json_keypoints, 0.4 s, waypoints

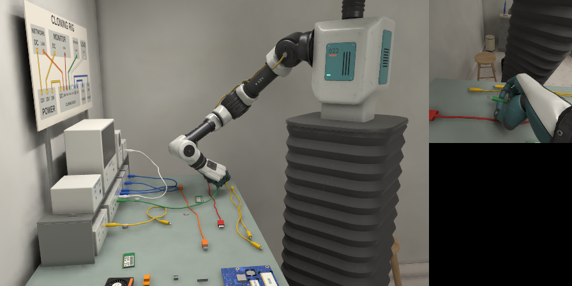R 92 -446 27, -44 -26 -86, -50 87 0, 0, tips 18 36 106, 19 56 108, 7 45 63, -10 42 57, -22 42 51. Base. Camera 1101 370 470, -75 -62 -21, -64 77 0
{"arm": {"points": [145.0, -415.3, 129.9, 96.7, -455.1, 27.0, 86.7, -437.8, 27.0], "thumb": [17.9, 36.3, 105.9], "index": [18.8, 55.9, 107.6], "middle": [6.5, 44.5, 62.8], "ring": [-10.4, 41.9, 56.6], "little": [-21.9, 41.5, 51.4]}, "base": [0.0, 0.0, 0.000]}

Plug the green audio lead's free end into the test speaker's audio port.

{"arm": {"points": [152.4, -420.6, 141.6, 107.1, -463.6, 38.6, 95.9, -447.0, 38.6], "thumb": [18.5, 41.1, 103.7], "index": [19.6, 51.3, 105.2], "middle": [6.5, 45.5, 62.9], "ring": [-10.6, 42.1, 56.4], "little": [-21.5, 41.6, 51.3]}, "base": [0.1, -0.1, 0.000]}
